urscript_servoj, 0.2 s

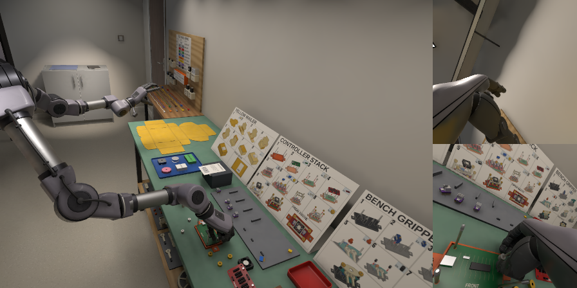R joints 5 39 71 15 -51 42, 462 -634 29, -1 1 -100, 73 -69 -1, 17, tips 15 31 124, 22 63 126, 5 63 125, -11 40 66, -27 38 59. L joints 43 8 44 159 -29 -167, 817 218 288, 97 4 -23, -23 26 -94, 96, tips 15 12 123, 26 -105 124, 5 -106 125, -16 -106 122, -40 -102 103. Torso joints 538. Base. Camera -76 -1029 727, 69 57 -44, 66 -75 7
servoj([0.0896, 0.6741, 1.2414, 0.2698, -0.8848, 0.7275]) # right
rq_move(209) # right
set_thumb([0.015, 0.031, 0.124]) # right
set_index([0.022, 0.063, 0.126]) # right
set_middle([0.005, 0.063, 0.125]) # right
set_ring([-0.011, 0.040, 0.066]) # right
set_little([-0.027, 0.038, 0.059]) # right
servoj([0.7518, 0.1441, 0.7655, 2.7694, -0.5016, -2.9079]) # left
rq_move(0) # left
set_thumb([0.015, 0.012, 0.123]) # left
set_index([0.026, -0.105, 0.124]) # left
set_middle([0.005, -0.106, 0.125]) # left
set_ring([-0.016, -0.106, 0.122]) # left
set_little([-0.040, -0.102, 0.103]) # left
set_torso([0.538])
set_base([0.000, 0.000, 0.0000])

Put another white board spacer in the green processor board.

servoj([0.0670, 0.7091, 1.3073, 0.2936, -0.9301, 0.7491]) # right
rq_move(208) # right
set_thumb([0.015, 0.030, 0.124]) # right
set_index([0.022, 0.064, 0.126]) # right
set_base([0.000, 0.000, -0.0002])
